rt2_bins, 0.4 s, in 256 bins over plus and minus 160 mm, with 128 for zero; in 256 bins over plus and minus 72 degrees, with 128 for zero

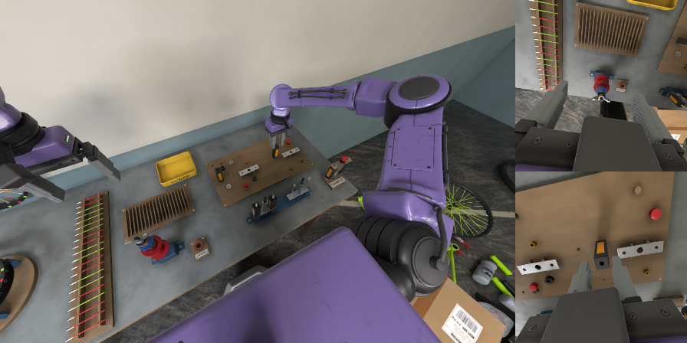R 544 -341 92, -1 1 -100, 2 -100 -1, 32. L 442 201 312, 0 0 -100, 0 -100 0, 94. Base. Head -27 55. Camera 114 -33 620, 52 -26 -82, -45 -89 0

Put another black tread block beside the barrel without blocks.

0 128 128 110 128 128 128 167 128 128 128 128 128 128 0 128 128 128 128 128
